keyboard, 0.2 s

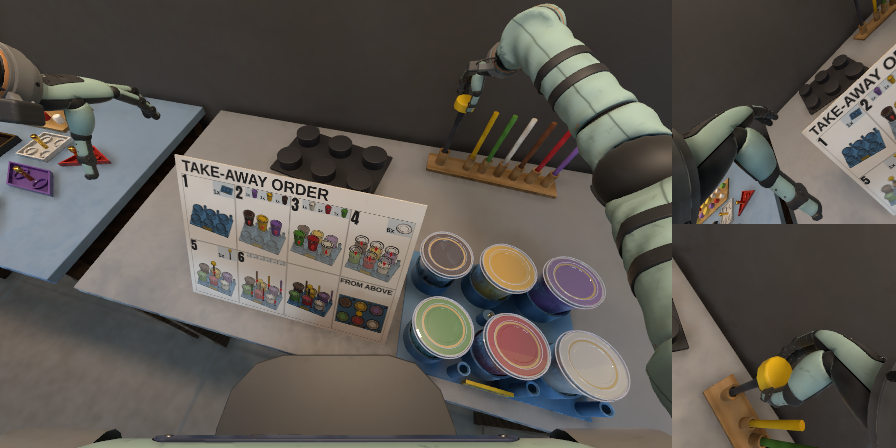R 307 377 601, 0 100 0, 0 0 100, 41, tips 13 10 104, 20 63 105, 5 63 105. L -294 259 307, 1 100 0, -24 0 -97, 81, tips 13 24 95, 18 -102 96, 3 -103 97. Base. Head 0 52. Camera 584, 0 83 55, 100 0 0

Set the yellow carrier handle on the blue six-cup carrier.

R> r25 x15
